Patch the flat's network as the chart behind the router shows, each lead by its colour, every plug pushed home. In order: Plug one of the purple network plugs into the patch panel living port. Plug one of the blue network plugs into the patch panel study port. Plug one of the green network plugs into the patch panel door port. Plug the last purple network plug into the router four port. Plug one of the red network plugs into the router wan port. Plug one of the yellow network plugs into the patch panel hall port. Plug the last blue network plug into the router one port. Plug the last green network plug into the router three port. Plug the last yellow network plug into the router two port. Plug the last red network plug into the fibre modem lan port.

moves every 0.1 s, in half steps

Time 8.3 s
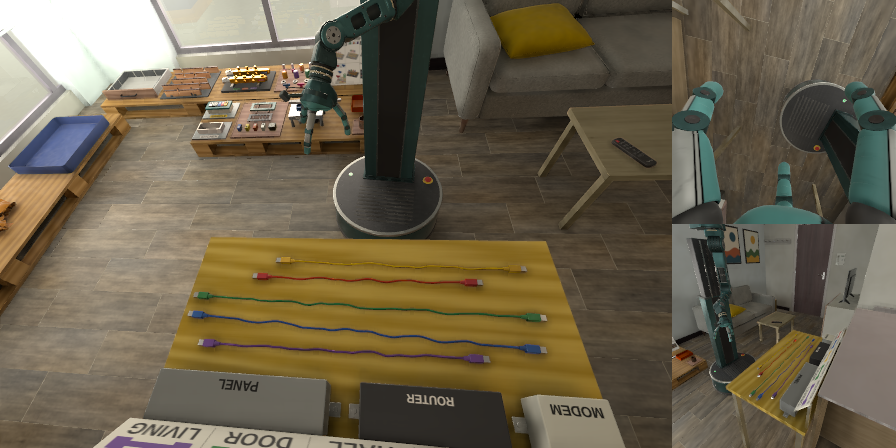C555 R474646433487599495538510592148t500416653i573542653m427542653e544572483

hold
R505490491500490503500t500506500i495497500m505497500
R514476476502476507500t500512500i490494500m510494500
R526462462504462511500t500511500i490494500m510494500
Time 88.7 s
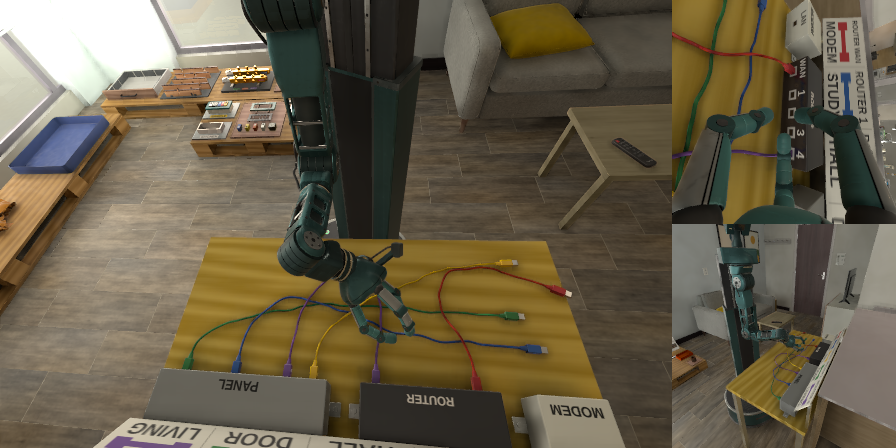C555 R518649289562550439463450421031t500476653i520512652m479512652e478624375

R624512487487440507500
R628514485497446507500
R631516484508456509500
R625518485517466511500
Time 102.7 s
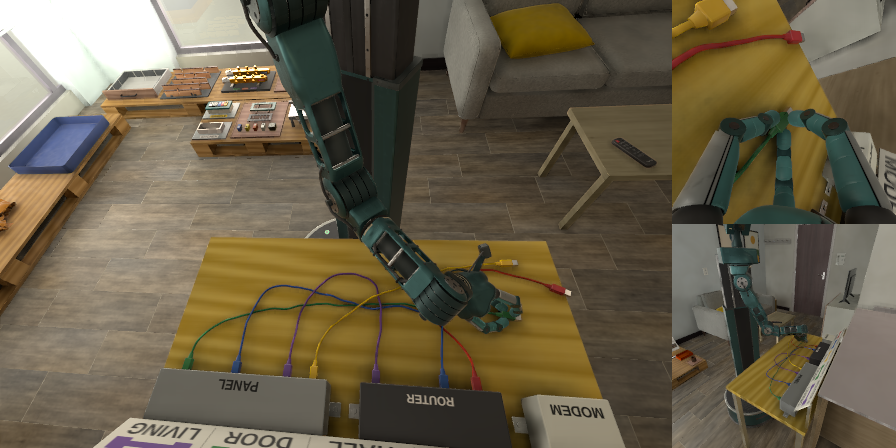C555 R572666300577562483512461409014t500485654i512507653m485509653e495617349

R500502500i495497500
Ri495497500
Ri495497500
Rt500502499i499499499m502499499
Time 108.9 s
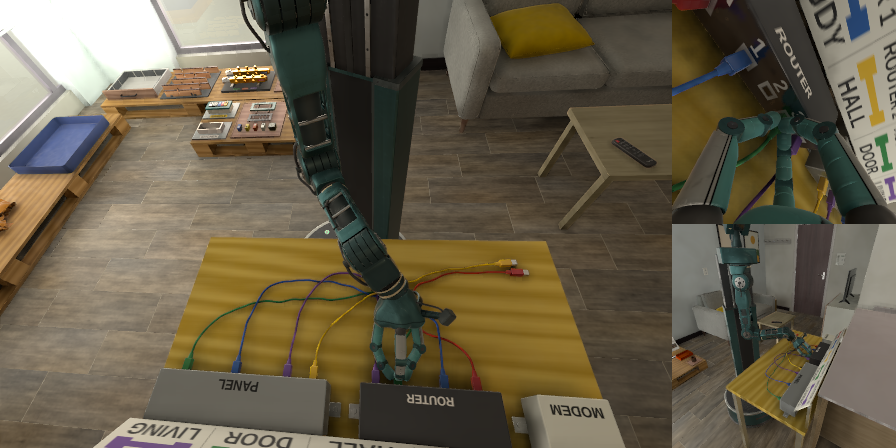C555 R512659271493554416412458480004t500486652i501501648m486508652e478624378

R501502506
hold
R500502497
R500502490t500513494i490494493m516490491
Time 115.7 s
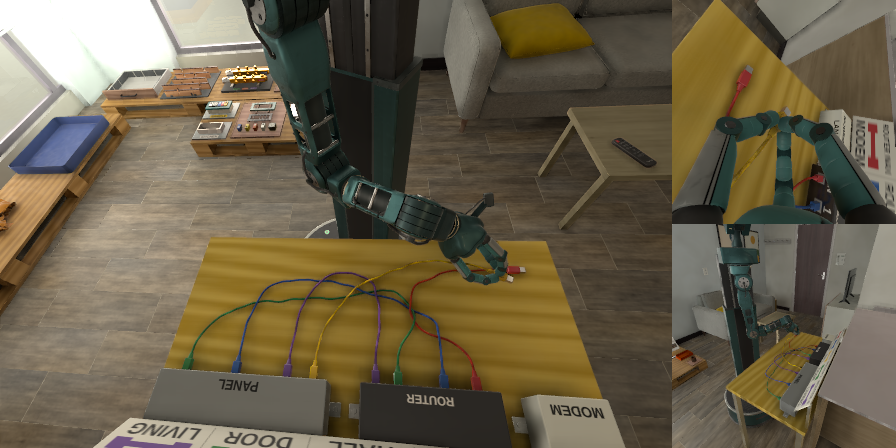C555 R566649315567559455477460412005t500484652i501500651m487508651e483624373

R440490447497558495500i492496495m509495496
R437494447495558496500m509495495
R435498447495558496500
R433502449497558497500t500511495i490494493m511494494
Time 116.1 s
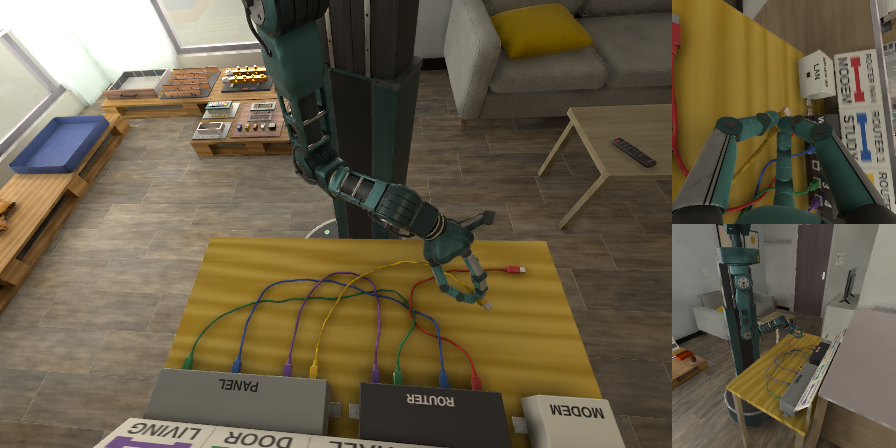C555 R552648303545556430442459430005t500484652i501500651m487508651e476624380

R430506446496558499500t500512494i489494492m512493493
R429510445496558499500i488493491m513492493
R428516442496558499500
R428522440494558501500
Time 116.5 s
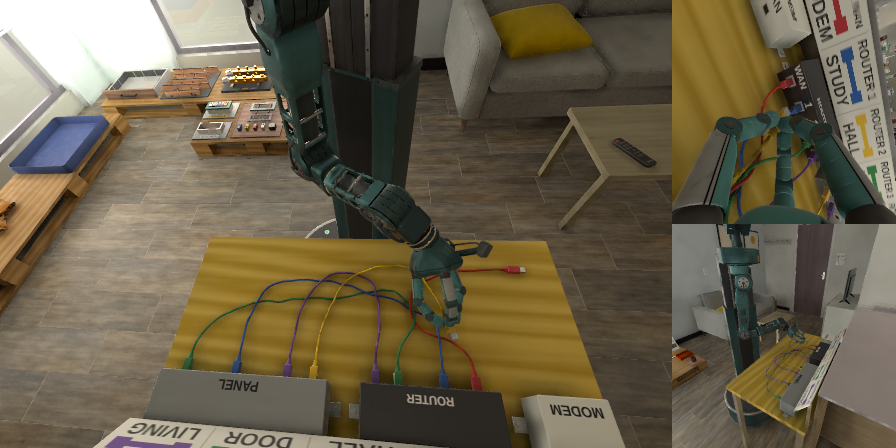C555 R536650291512554416418458461004t500485652i500500650m487508651e474624383

R434528439494550501500
R444532439497540500500
R458534443497522500500
R474532453499508502500
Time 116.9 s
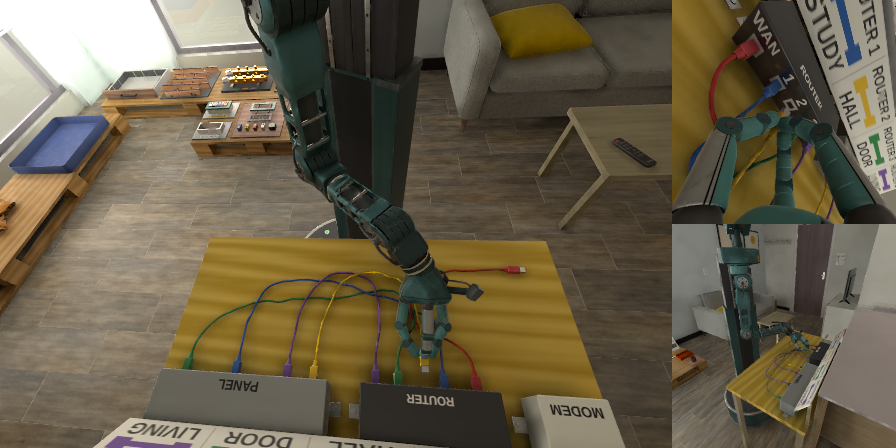C555 R525657279492551415411457482004t500485652i500500650m487508651e476624380

R489520473
R498508490t500509496i493496495m508495496
hold
hold
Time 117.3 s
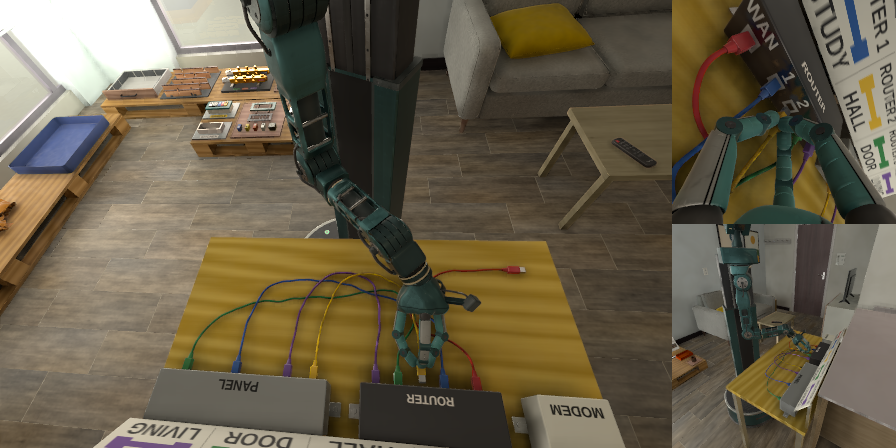C555 R524659277492551415412457482004t500485652i501500651m486508651e478624379

R500500497493502499500
R499502494488504498500
R498504493492504501500
R498506493
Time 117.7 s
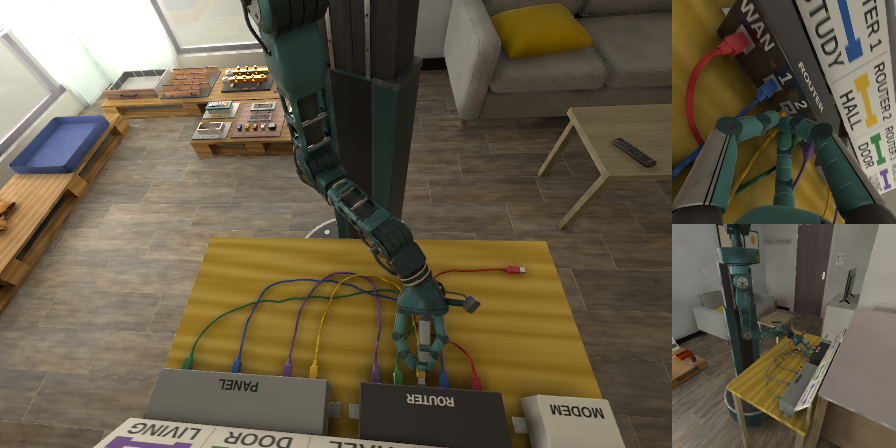C555 R523659275490547412411456487004t500485652i501500651m486508651e477624379

R498504490
R496504489
R498500490
R499500492
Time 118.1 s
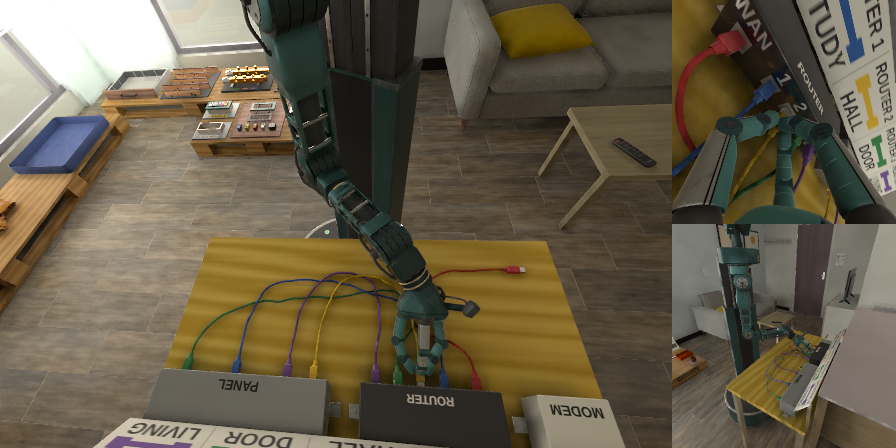C555 R523660274490547412411456487004t500485652i500500650m486508651e478624378

R501498493
hold
Rt500510495i491495494m510494494
R500500497t500509496i493496495m509495495
hold
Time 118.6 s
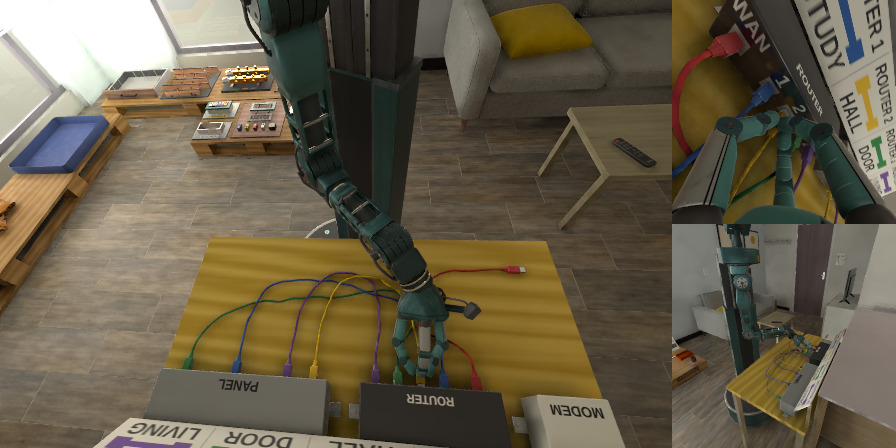C555 R523659273490547412411456487004t500485652i500500650m487508651e479624377

hold
R501500493t500510496i491495494m511494495
R500500487t500512494i489494492m513493493
R498500486t500513494i487493491m514492492
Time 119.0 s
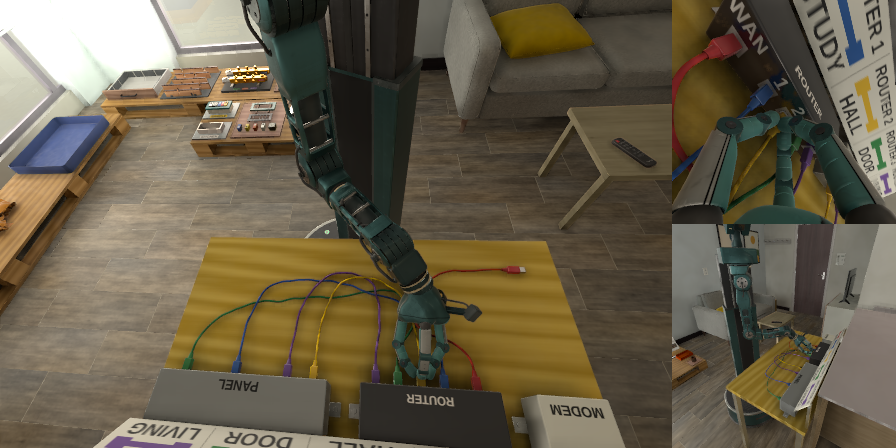C555 R523659272490547412411456487004t500485652i500500650m487508651e479624377

R498500486t500515492i485492489m516491490
R498502486t500516492i484491488m518489489
R498502486t500517491i483490486m519489488
R498502486
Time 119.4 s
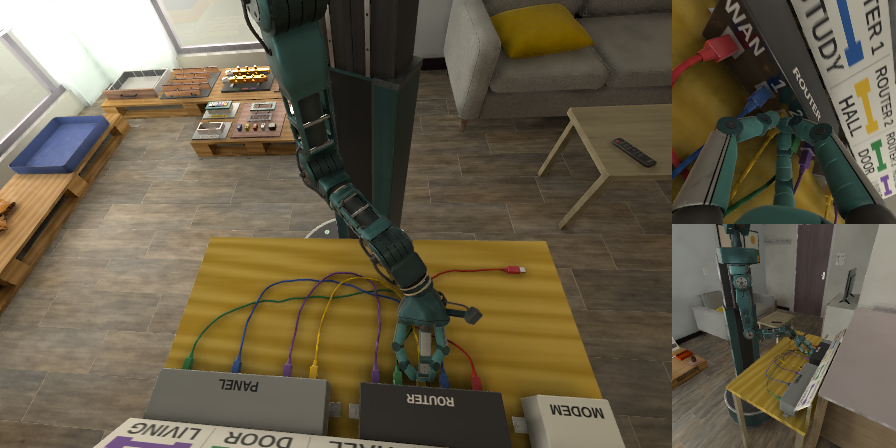C555 R523659271490547412411456486004t500485652i499500650m487508651e480624376

hold
R500502487498500499500
hold
hold
R501502496
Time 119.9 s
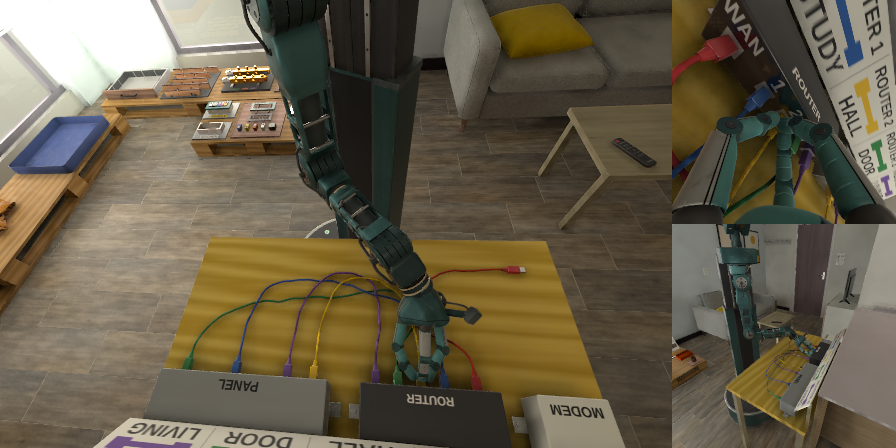C555 R523659271490547412411456486004t500485652i499500649m487508651e480624376

R502502504
R501502506
R501502506
R500502497t500515492i485491489m517490490
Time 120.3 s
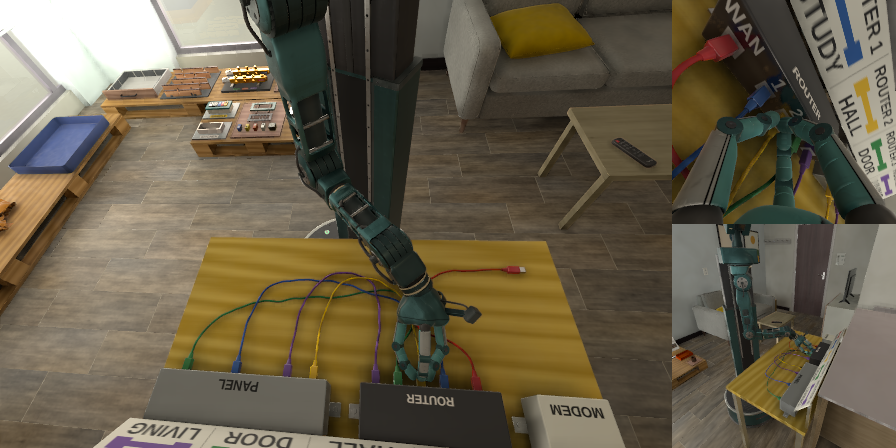C555 R523659271490546412411456487004t500485652i499500650m487508651e479624377

R499502492t500516492i485491488m518490489
R499502494t500510494i493496493m512493493
R501502498t500500498i509505500m501499498
R502502504t500492500i520511503m494504501
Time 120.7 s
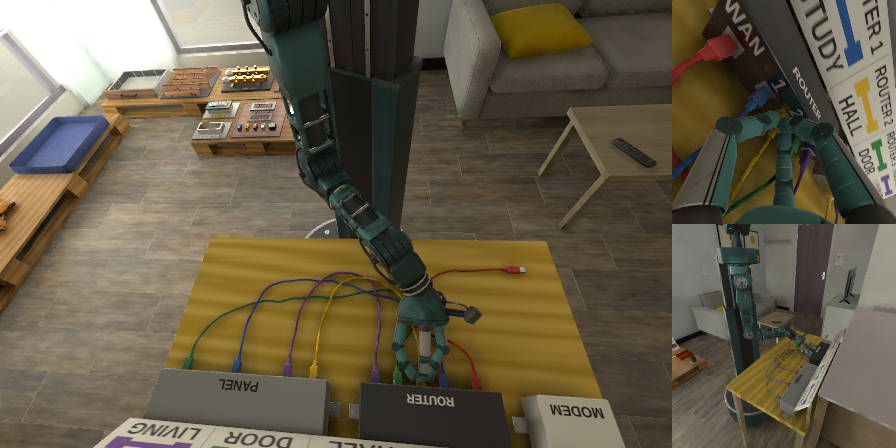C555 R523659271490546412411456487005t500485651i501500649m486508651e479624376

R501498511t500491501i522512504m492504502
R502494520t500491501i516509503m492505502
R503488525t500496501i507504501m493504502
R507476539502494501500t500499500
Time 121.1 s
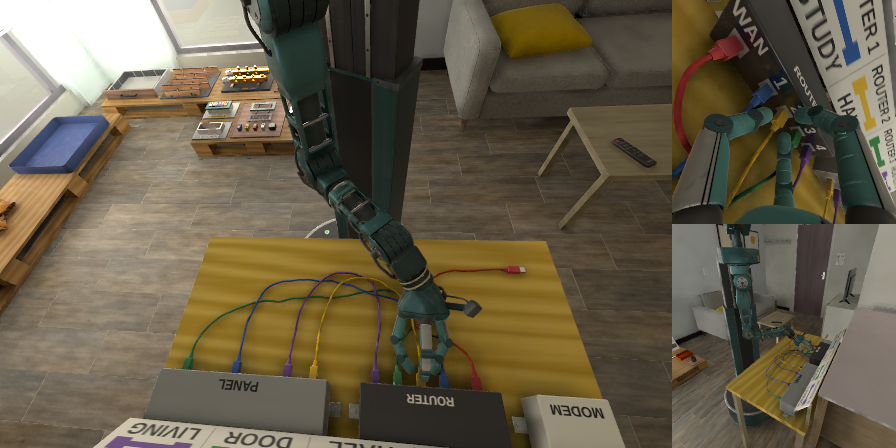C555 R523658274490546412411456487032t500475652i521512652m479512652e478624378

R517464552503486500500t500501500m496502501
R530462562503470500500m501500500
R541468567504454501500t500501500
R551478567506446499500m503498499
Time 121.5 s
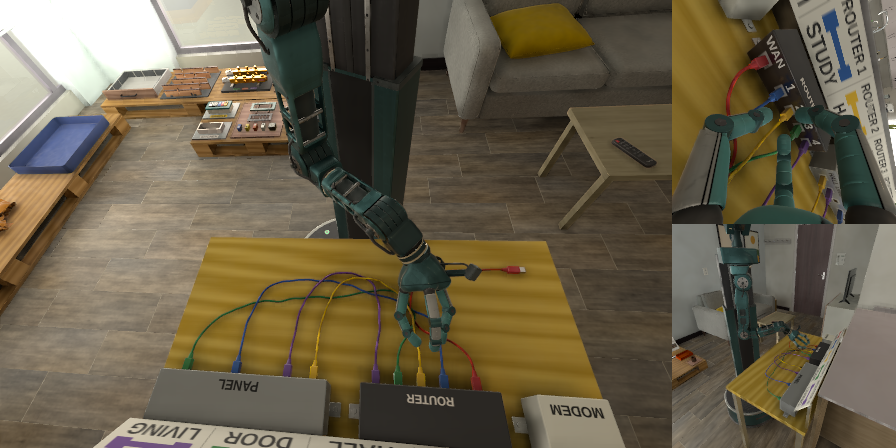C555 R530651286508549413416456468033t500476652i521512652m477513653e473623385

R557486566507444501500
R560492566506442502500
R560496566506442502500
R561502564506442502500
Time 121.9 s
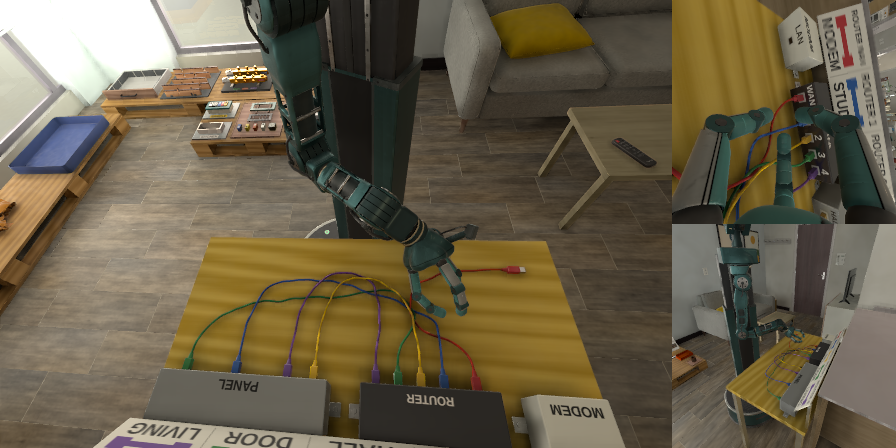C555 R543649301540553425436458436031t500476652i521512652m479512652e472623387

R562506563506442502500
R561510562506442505500
R559510560506442505500
R559514560503442505500
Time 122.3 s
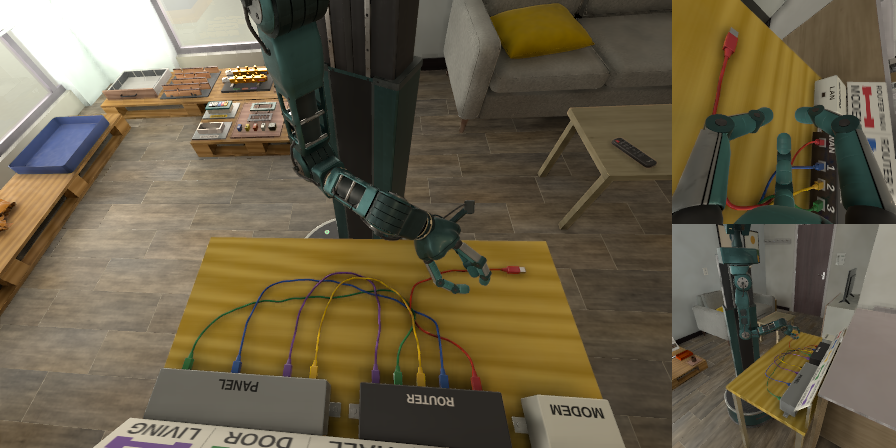C555 R556651315565557449469459414031t500476652i521512652m479512652e476624381

R557518556503444505500
R552520547503448505500
R545518536503454505500
R535520523502464504500
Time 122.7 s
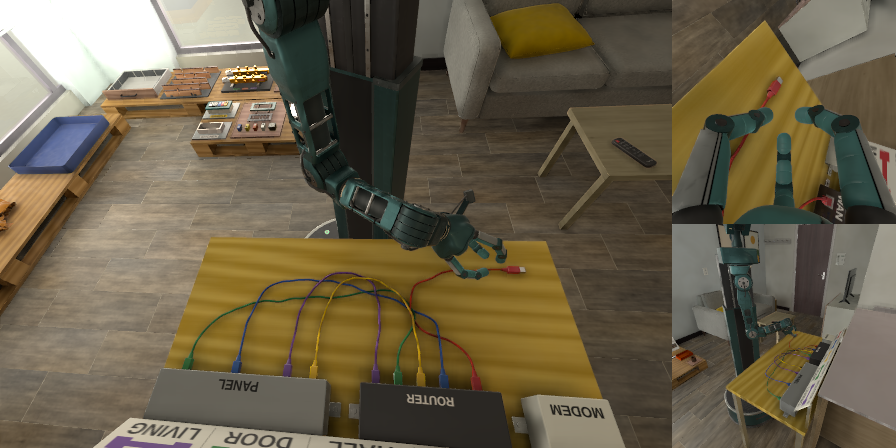C555 R568655325577560477504460408031t500476652i521512652m479512652e483624373

R527518514502474504500
R515512507500486503500
hold
R500500500
